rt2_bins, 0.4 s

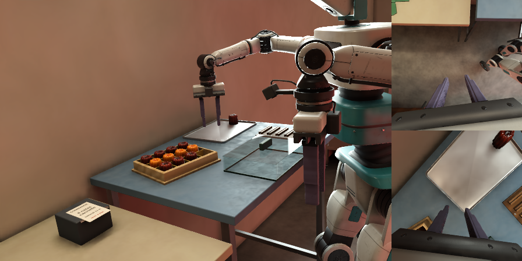R 490 -393 87, 1 0 -100, -100 5 -1, 49. L 363 490 169, 0 0 -100, -51 -86 0, 50. Base. Camera 598 1148 508, -2 -96 -28, -99 5 -10

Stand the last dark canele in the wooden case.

0 94 64 128 128 128 136 157 128 128 128 128 128 128 155 128 128 128
